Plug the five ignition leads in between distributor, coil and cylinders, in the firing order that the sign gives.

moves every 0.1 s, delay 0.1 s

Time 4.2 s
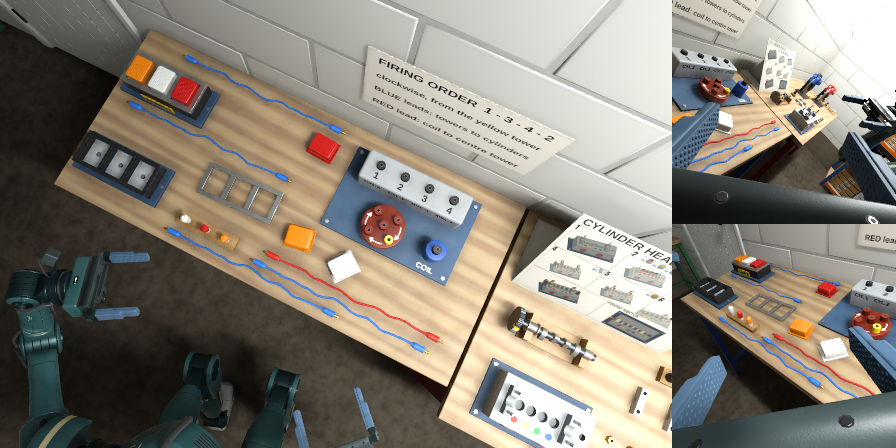C580 R504725207469538587593493536110e550771142 L412726261599507507510456411110e327784227

hold
R500498500 L500498500
R500491500e500491500 L500491500e500491500
R500483500e500483500 L500483500e500483499
R500477500e500477500 L500477500e500477500
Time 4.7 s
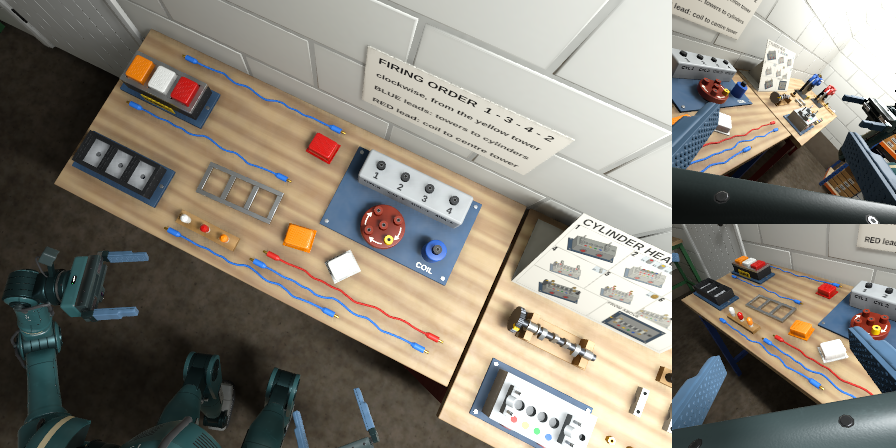C580 R504721207469538587593493536110e550767142 L412721261599507507510456411110e328780227

R500474500e502473499 L500473500e500475502
R500474500e502474500 L500474500e500475502
R500478500e500478500 L500478500e500478500
R500478500e500478500 L500479500e500479500
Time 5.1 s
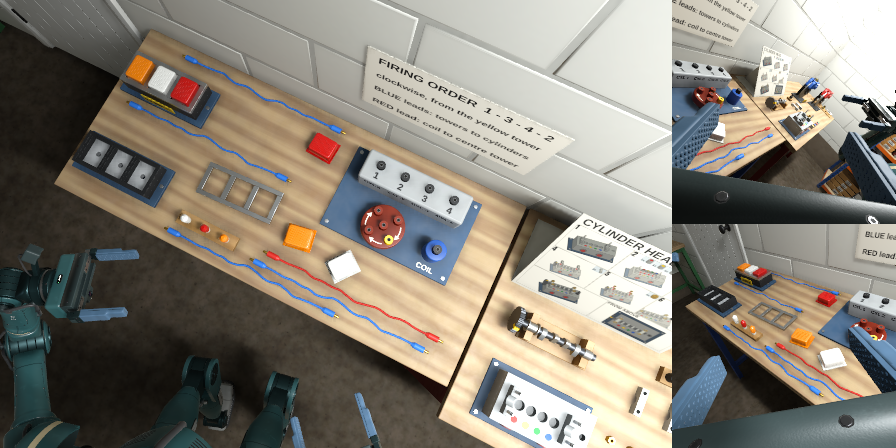C580 R504710207469538587593493536110e550756142 L412711261599507507510456411110e328769228

R500479500e500479500 L500479500e500479500
R500482500e499483500 L500482500e500481499
R500489500e497490501 L500488500e500487496
hold
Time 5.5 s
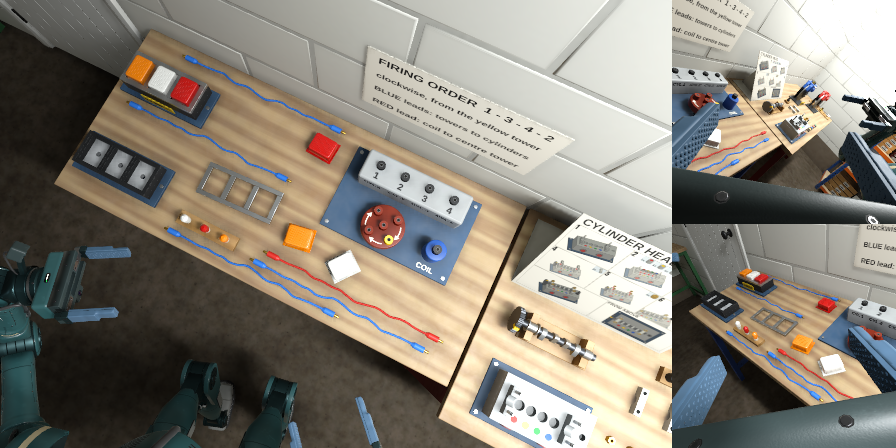C580 R504703207469538587593493536110e550749142 L412703261599507507510456411110e328761227

hold
R500500500
hold
hold
L500500500 B501501500
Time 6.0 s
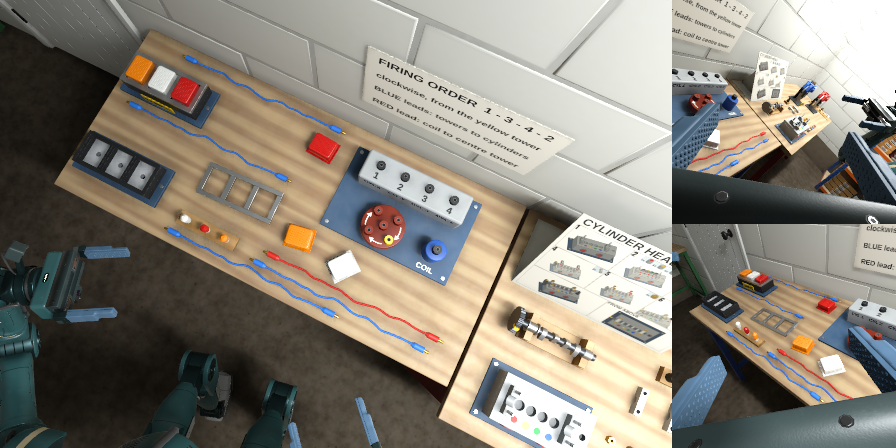C580 R504703207469538587593493536110e550749142 L412703261599507507510456411110e328761227

B506504497
B515510494
B524516491
B533522488
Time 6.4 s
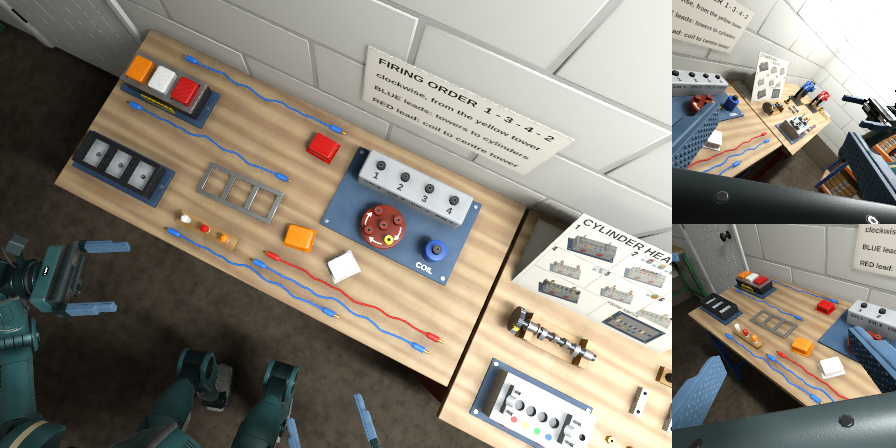C580 R502703212470538588594493534110e547749146 L412703267600507506508457410110e326761235

B539526485
B545530483
B549532481
B552534480
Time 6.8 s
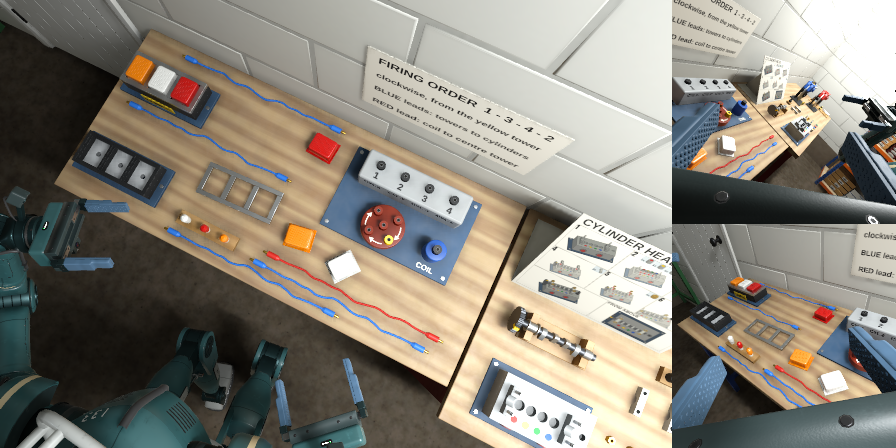C580 R497703228475538589595493530110e538749161 L409703288600507501504456410110e322761260

B552535480
B552535480
B550533480
B546530482
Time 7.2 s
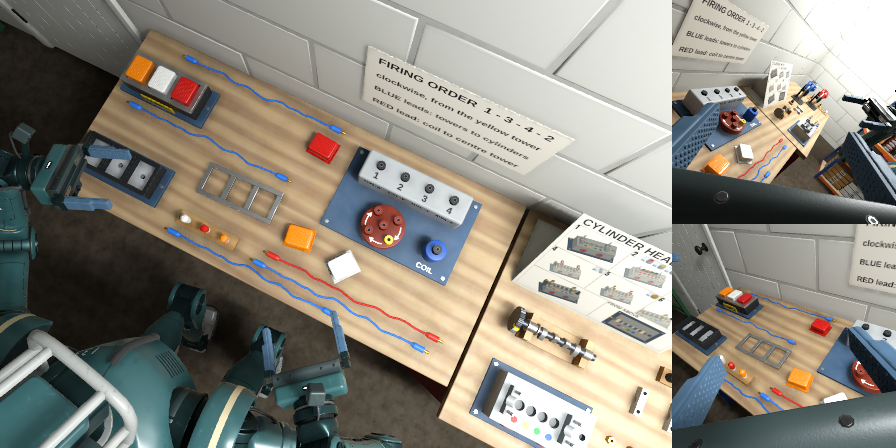C580 R491703249480538590597493524110e528749178 L407703314600507495498456410110e319761291

B541527484
B535523487
B527518489
B519512492
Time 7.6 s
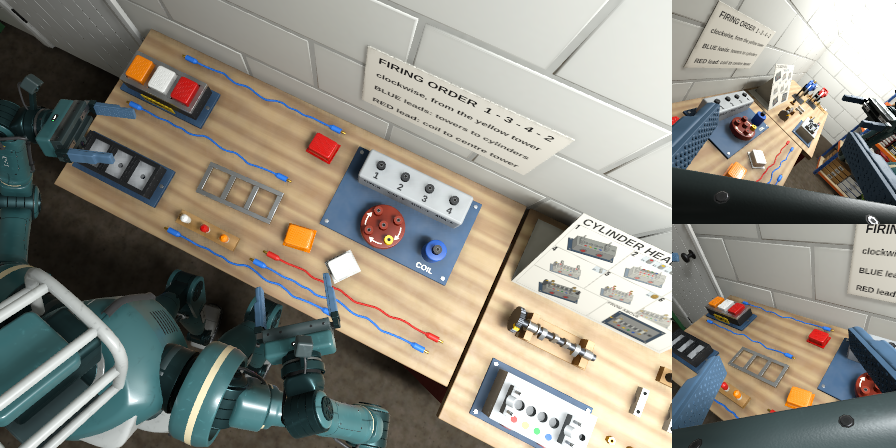C580 R489703263484538591598493520110e523749191 L407703332599507490494456410110e318761312

B510506496
hold
hold
hold
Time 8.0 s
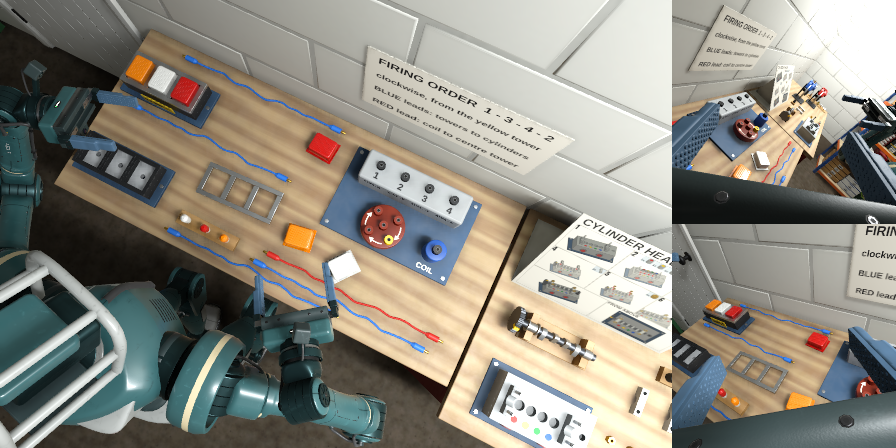C580 R488703265485538591598493519110e522749193 L408703334599507490494456410110e318761315

hold
hold
Re501501504
Re502503512
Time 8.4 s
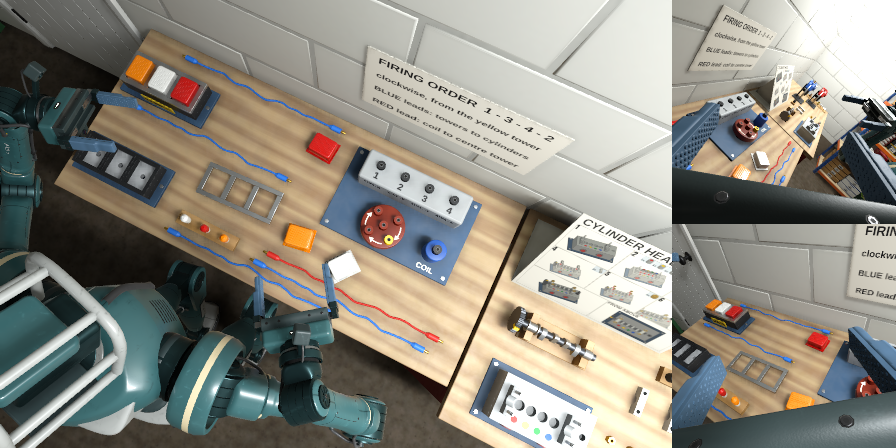C580 R488703265485538591598493519110e522749194 L408703334599507490494456410110e318761315

Re503504517
Re503504520
R500500500e503504522
Re503503523
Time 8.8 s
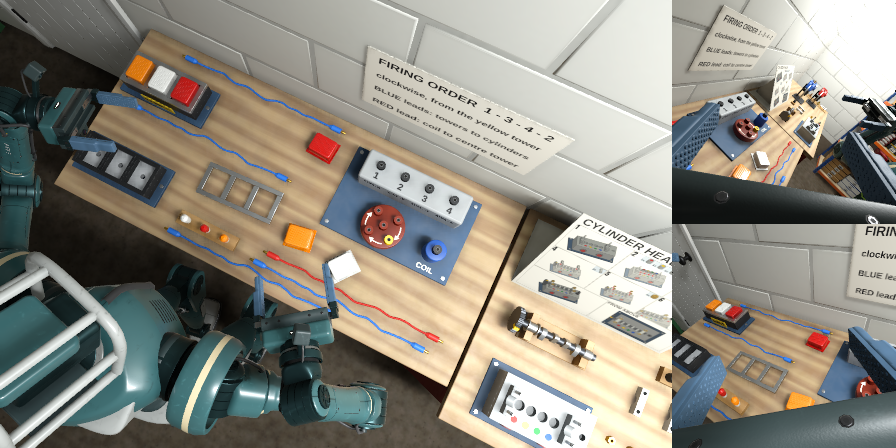C580 R488703265485538591598493519110e523751202 L408703334599507490494456410110e318761315

Re502503524
Re501502525
Re501501526
R499503503498500499460e501499520 L499502501501501502460
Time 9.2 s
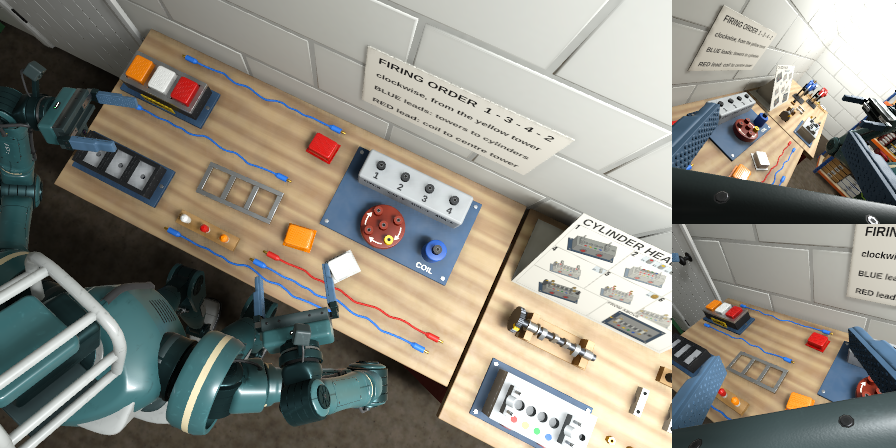C580 R488703265484538591598493520110e524752213 L408703334599507490494456410110e318761315

R498507509495498496460 L497505504503502506460
R495513515492497494460 L495509508505504510460
R493519521489496492460 L493513511506505514460
R491522525488495491460 L491515513506505516460
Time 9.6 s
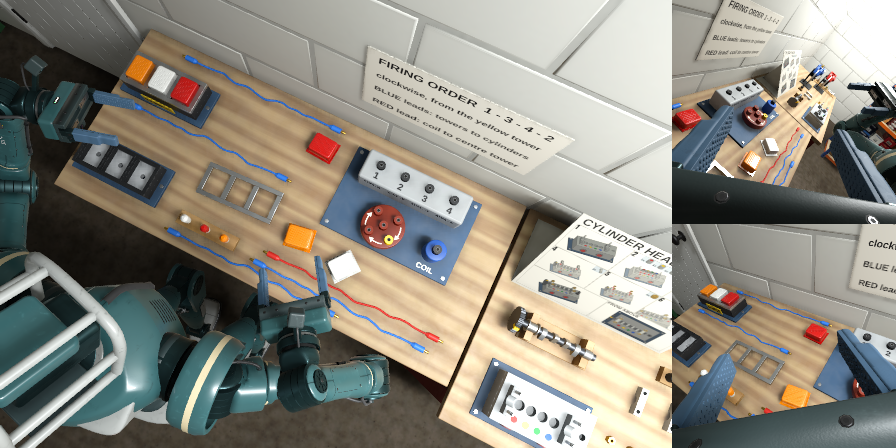C580 R486708271485549586596488525083e525748213 L406707337597522485495461408078e317756318

R491524527488494491460 L490517514507505516460
R490526528487494491460e508476493 L490519514507506515460
R491528529487494492460e506478506 L490520515507506515465
R491529529488495492500e504487522 L489521516507505515500
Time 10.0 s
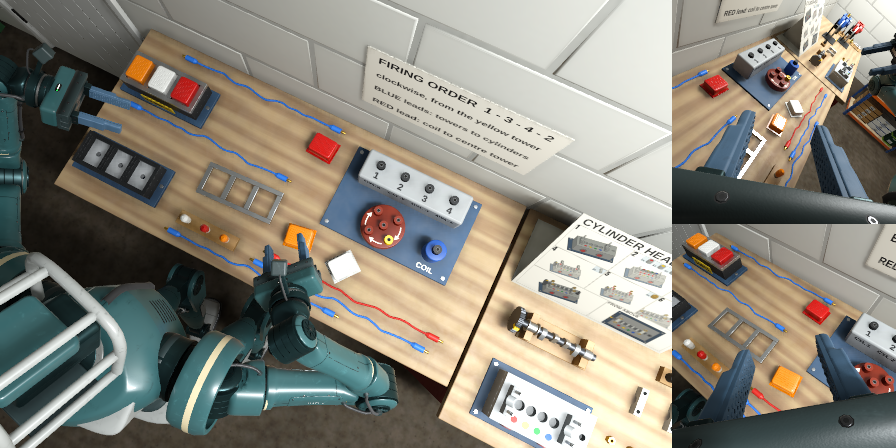C580 R482719283486567573591481536047e528739211 L401715343587545481495469405042e317748322

R490531531488495491500e500496540 L488523517507505516500
R489532532488494490500e497498544 L488524517506506516500
R490532532487494490500e495496540 L488525517506506516500e499482506
R491533531487494491500e495493535 L488526517507505516500e493480503
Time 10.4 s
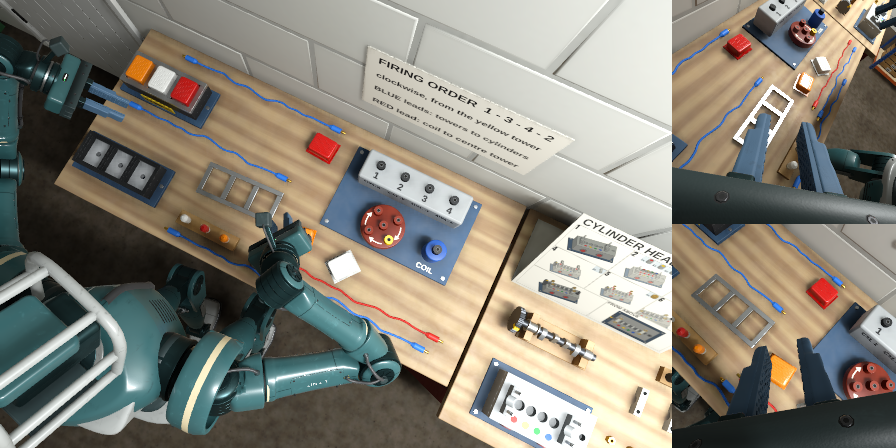C580 R478733297491581558585476547025e527737228 L396725350572566479493477403025e318742324

R491533530487494491500e493492534 L487526517507505516500e491478502
R491533529487495491500e491491534 L488526517507506515500e493478502
R492533528487495491500e490489533 L488526517507506515500e496478502
R493532527488494491500e488493533 L488525516507505516500e501482502
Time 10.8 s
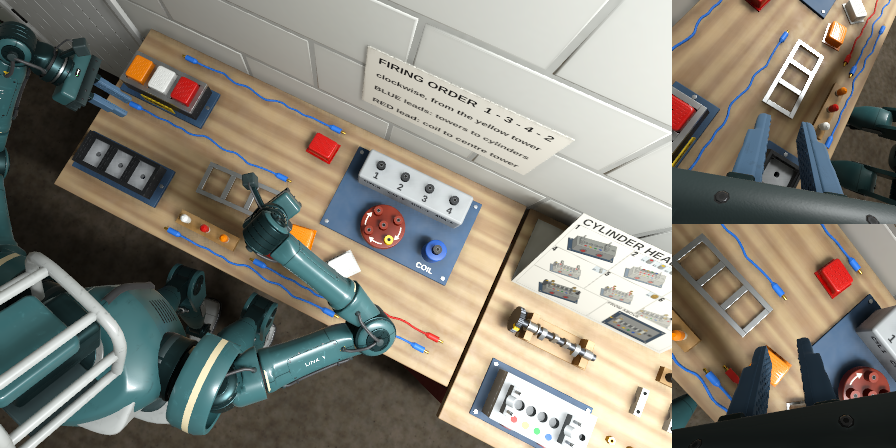C580 R474748309499592540577476559025e523733242 L391737358553583481488485402025e315732325

R493531526488494491500e486494533 L488525516507505516500e505487503
R493531525488495491500e484493532 L489525516507506515500e505489503
R493530524488495491500e483490531 L489525515507506515500e505488503
R493529523489495492500e481491530 L489524515507505516500e506488503
